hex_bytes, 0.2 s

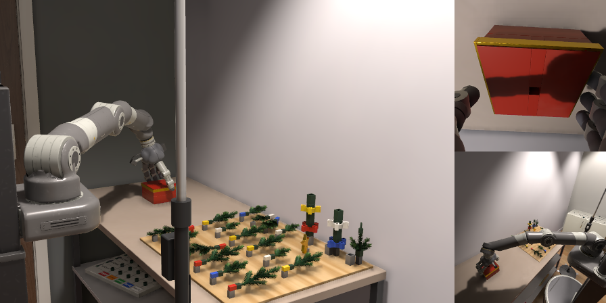R -269 596 2176, 29 94 18, -53 0 85, 136, tips 0 -80 176, 30 79 179, 0 79 179, -30 79 179. Base. Camera 1436, 0 21 98, 100 -1 0

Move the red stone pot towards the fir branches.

86D80092E8008008003938008008008007C38038007C28038007C3803800800800
